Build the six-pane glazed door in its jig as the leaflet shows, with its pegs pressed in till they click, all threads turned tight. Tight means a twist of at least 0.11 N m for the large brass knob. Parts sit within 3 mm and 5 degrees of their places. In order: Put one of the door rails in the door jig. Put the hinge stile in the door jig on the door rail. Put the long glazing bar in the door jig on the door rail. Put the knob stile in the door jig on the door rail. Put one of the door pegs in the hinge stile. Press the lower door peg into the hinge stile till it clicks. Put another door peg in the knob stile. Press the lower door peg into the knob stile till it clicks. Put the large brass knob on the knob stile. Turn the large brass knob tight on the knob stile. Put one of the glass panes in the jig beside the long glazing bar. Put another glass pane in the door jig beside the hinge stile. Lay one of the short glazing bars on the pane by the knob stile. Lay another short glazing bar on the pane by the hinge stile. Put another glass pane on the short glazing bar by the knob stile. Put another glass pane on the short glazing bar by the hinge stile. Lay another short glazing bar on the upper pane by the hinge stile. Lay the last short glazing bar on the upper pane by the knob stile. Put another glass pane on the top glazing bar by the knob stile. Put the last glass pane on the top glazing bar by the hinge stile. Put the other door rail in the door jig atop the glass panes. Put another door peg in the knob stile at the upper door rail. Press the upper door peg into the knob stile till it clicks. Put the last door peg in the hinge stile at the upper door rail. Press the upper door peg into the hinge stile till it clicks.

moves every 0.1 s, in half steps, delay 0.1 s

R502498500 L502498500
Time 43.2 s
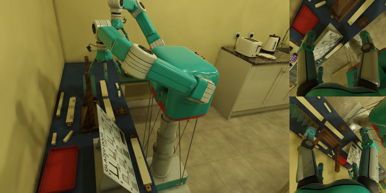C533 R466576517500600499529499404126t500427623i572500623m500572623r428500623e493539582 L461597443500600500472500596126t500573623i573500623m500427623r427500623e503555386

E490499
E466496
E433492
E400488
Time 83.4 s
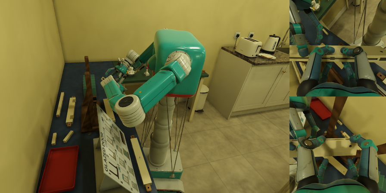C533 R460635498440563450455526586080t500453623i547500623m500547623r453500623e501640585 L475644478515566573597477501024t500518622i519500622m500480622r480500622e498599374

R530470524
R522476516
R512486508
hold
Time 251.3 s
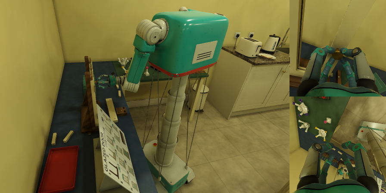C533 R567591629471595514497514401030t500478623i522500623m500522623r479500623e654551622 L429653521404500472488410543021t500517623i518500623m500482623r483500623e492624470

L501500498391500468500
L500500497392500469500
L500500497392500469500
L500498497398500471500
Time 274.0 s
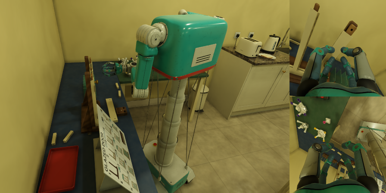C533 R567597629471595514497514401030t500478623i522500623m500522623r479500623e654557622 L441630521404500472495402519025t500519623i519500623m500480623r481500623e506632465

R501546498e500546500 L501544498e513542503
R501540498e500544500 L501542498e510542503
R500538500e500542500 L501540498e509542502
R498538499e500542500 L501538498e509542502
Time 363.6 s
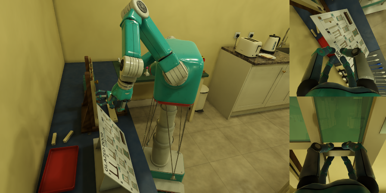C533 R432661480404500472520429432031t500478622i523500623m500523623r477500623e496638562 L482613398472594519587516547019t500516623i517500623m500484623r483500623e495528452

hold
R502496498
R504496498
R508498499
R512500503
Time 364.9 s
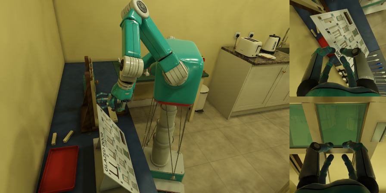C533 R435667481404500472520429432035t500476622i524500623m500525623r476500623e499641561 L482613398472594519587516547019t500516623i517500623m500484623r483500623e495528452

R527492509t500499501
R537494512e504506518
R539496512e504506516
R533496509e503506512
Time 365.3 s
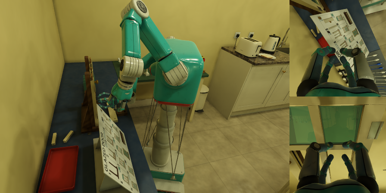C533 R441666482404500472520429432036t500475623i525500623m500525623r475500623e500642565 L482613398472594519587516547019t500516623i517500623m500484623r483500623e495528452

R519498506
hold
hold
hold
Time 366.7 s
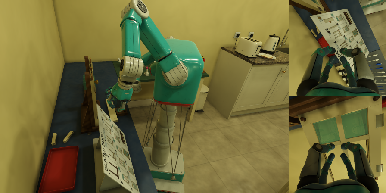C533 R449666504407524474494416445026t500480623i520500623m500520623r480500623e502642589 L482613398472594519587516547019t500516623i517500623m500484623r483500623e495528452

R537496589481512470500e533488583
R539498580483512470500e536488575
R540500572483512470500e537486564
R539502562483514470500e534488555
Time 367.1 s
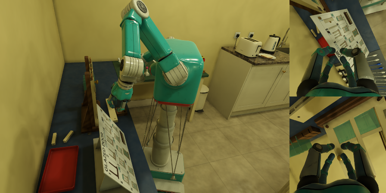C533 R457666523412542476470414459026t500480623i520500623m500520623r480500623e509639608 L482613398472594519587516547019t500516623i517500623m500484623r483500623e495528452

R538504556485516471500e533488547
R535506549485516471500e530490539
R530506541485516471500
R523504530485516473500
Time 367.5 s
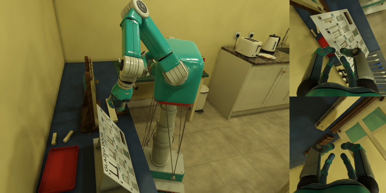C533 R466668536421558479448419474026t500480623i520500623m500520623r480500623e516636619 L482613398472594519587516547019t500516623i517500623m500484623r483500623e495528452

R514502521487514475500
R507502511490510481500
R505500506495508488500
R502498502497504494500
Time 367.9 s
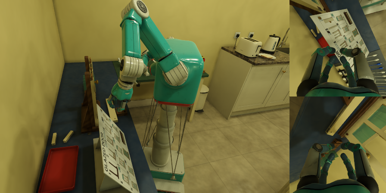C533 R469670541430569480432428487026t500480623i520500623m500520623r480500623e519635622 L482613398472594519587516547019t500516623i517500623m500484623r483500623e495528452

hold
hold
hold
B502501505
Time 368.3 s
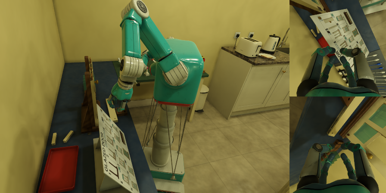C533 R470670541432571481430430489026t500480623i520500623m500520623r480500623e519635622 L482613398472594519587516547019t500516623i517500623m500484623r483500623e495528452

B506501518
B512501536
B517502547
L500500498 B518503549
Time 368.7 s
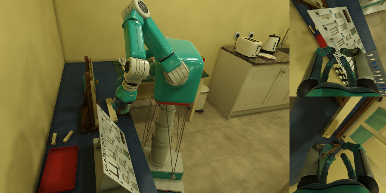C533 R463669534434570475431429484026t500480623i520500623m500520623r480500623e508635620 L487613393470594517582516554019t500516623i517500623m500484623r483500623e495528448

B516503542
B512505525
L500496500 B506507506
L500496500
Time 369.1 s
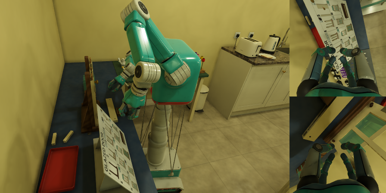C533 R452670523437571467433430475026t500480623i520500623m500520623r480500623e485635613 L493613386469594513575516564019t500516623i517500623m500484623r483500623e496528441

hold
hold
hold
hold
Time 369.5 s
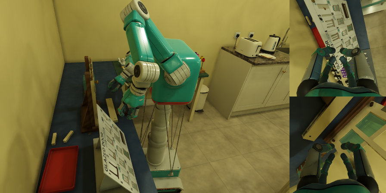C533 R453670524437571468433429476026t500480623i520500623m500520623r480500623e485635613 L493613386469594513576516563019t500516623i517500623m500484623r483500623e495528441

hold
hold
hold
hold
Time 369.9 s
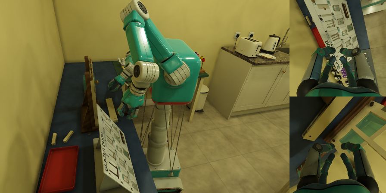C533 R453670524437571468433429476026t500480623i520500623m500520623r480500623e485635613 L493613386469594513576516563019t500516623i517500623m500484623r483500623e495528441

R498498502500504496500 B500500500
R495498506501508490500
R483498514499514484500
R467500529500518480500
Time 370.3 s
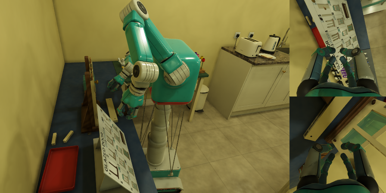C533 R451670525440575471427434480026t500480623i520500623m500520623r480500623e484634613 L492613386469594513576516563019t500516623i517500623m500484623r483500623e495528441

R452498546500522476500
R437496556500526474500
R428492564500526474500
R423490569500526474500
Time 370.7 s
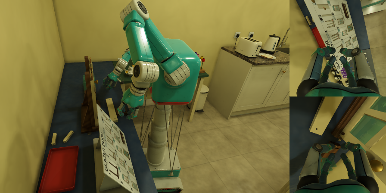C533 R440670535449584480416447492026t500480623i520500623m500520623r480500623e483629616 L493613386469594513576516563019t500516623i517500623m500484623r483500623e495528441

R419486571500526474500
R419484569500526474500e481458506
R420482567500526474500
R418482565500528474500
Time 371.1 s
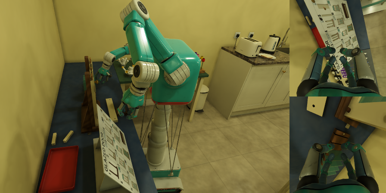C533 R421667552466593489406467513026t500480623i520500623m500520623r480500623e479618619 L493613386469594513576516563019t500516623i517500623m500484623r483500623e495528441

R422486559500528474500
R427488553502526474500
R433496546502526474500
R440502539504526474500
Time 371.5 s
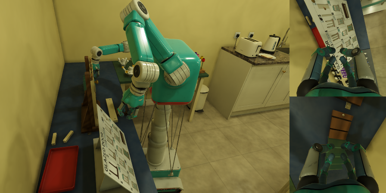C533 R405665564484599494406486531026t500480623i520500623m500520623r480500623e471614611 L493613386469594513576516563019t500516623i517500623m500484623r483500623e495528441

R453512528504524476500
R468518519504520480500
R483520512503516484500
R493516505503510490500
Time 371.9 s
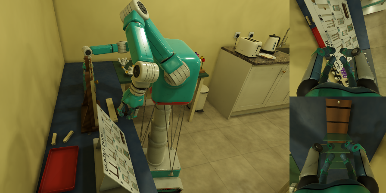C533 R398669568499600498411501545026t500480623i520500623m500520623r480500623e464613599 L492613386469594513576516563019t500516623i517500623m500484623r483500623e495528441

R498510502
hold
hold
hold
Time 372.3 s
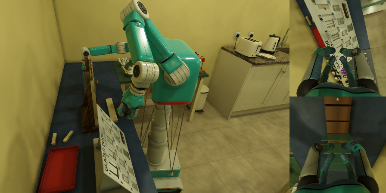C533 R397670568501600498412502547026t500480623i520500623m500520623r480500623e464613597 L493613386469594513576516563019t500516623i517500623m500484623r483500623e495528441

hold
R505510492
R509522485
R510532483
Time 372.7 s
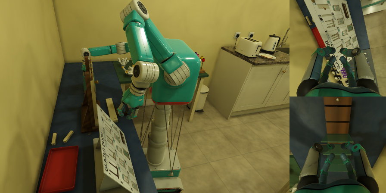C533 R398673567501600498412502547026t500480623i520500623m500520623r480500623e464615597 L493613386469594513576516563019t500516623i517500623m500484623r483500623e495528441

R507536487
R505536492
R502528496
R502516498
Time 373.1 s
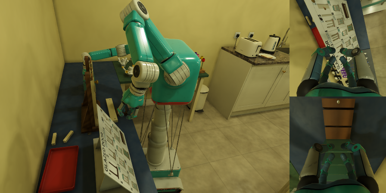C533 R399681565501600498412502547026t500480623i520500623m500520623r480500623e464618594 L492613386469594513576516563019t500516623i517500623m500484623r483500623e495528441

hold
hold
Rt500503500i496500500m500496500r505500500
Rt500504500i495500500m500495500r506500500
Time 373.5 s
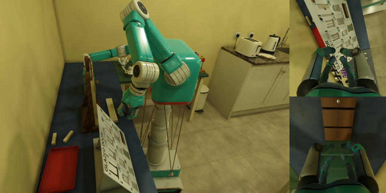C533 R399681565501600498412502547025t500481623i519500623m500519623r480500624e465619594 L493613386469594513576516563019t500516623i517500623m500484623r483500623e495528441

Rt500504500m500495500
Rt500504500i495500500m500495500r506500499
Rt500504500i495500500m500495500r506500499
Rt500504500i495500500m500495500r506500500
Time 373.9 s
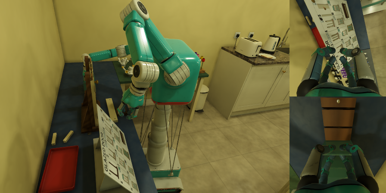C533 R399681565501600498412502547016t500485623i514500623m500514623r486500623e465619594 L493613386469594513576516563019t500516623i517500623m500484623r483500623e495528441

Rt500504500i495500500m500494500r505500500
Rt500504500i495500500m500494500r505500500
Ri499500499m500494499r500500499
Rt500502499i494500497m500495497r506500497
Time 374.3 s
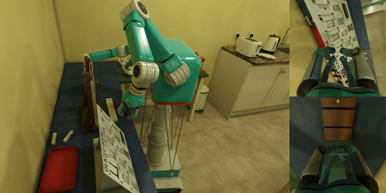C533 R399681565501600498412502547008t500489623i511500624m500510624r490500624e465619594 L493613386469594513576516563019t500516623i517500623m500484623r483500623e495528441

Rt500505497i490500494m500491494r510500494
hold
R502494500t500505497
R502486500r508500496
R502474500i492500496
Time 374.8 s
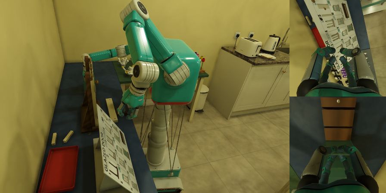C533 R399681565501600498412502547006t500489623i510500623m500509623r491500623e465619594 L492613386469594513576516563019t500516623i517500623m500484623r483500623e495528441

R500462500
R500456500
R502462500
R502470500
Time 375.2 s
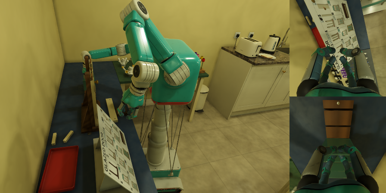C533 R399674565501600498412502547006t500489623i510500623m500509623r491500623e464615596 L492613386469594513576516563019t500516623i517500623m500484623r483500623e495528441

R502482500
hold
hold
R506480501498502502500
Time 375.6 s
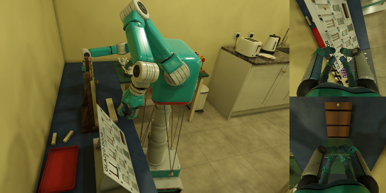C533 R399671565501600498412502547006t500489623i510500623m500509623r491500623e464615597 L492613386469594513576516563019t500516623i517500623m500484623r483500623e495528441

R512464499498500502500e504484522
R520456500491490505500
R528456499485482509500
R536456499483476510500
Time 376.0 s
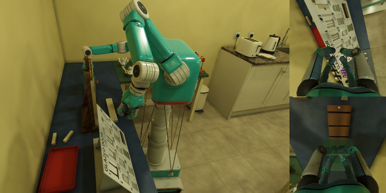C533 R402665565498600494410501543006t500489623i510500623m500509623r491500623e467612605 L492613386469594513576516563019t500516623i517500623m500484623r483500623e495528441

R543452496481470512500
R549446492483468514500
R555442489485468515500
R562438486485468515500
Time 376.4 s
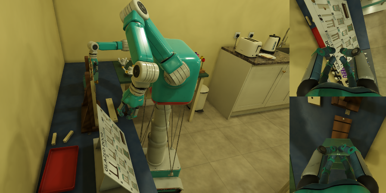C533 R411654563491598480403495522006t500489623i510500623m500509623r491500623e475611618 L492613386469594513576516563019t500516623i517500623m500484623r483500623e495528441

R564432482487468515500
R566426476491468515500
R567418470493466515500
R564416464495466516500
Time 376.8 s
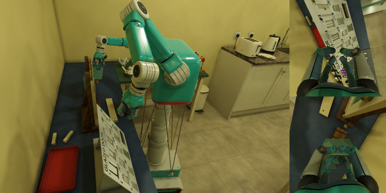C533 R425640558485594469401484499006t500489623i510500623m500509623r491500623e481607626 L493613386469594513576516563019t500516623i517500623m500484623r483500623e495528441

R560414459497466514500
R553412453501468512500
R547408446503468512500
R538408439507468513500
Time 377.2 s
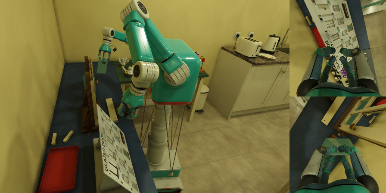C533 R436624551484592465406475478006t500489623i510500623m500509623r491500623e480602626 L493613386469594513576516563019t500516623i517500623m500484623r483500623e495528441

R530410436509468511500
R519412429511468507500
R509414425514466505500e443432416 Le500500498
R499420422516466505500i492499496r507499497e456408414
